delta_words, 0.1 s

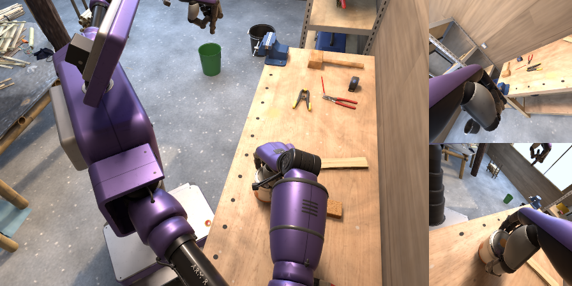R 129 986 595, -1 100 -1, -22 1 98, 123, tips 27 7 218, 37 155 219, 7 157 220, -22 157 213, -48 162 189. L -70 748 1314, 17 98 4, -96 17 -22, 0, tips 36 -76 141, 31 -80 217, 10 -76 130, -18 -71 116, -39 -68 105. Camera 1086, -6 78 63, 100 8 0

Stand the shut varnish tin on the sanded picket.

R right 1 down 7 tipaway 0 close 8t500504500i500495500m500495500r500495500l500497501 L right 0t500499500i499496502m500500500r500500500l500500500
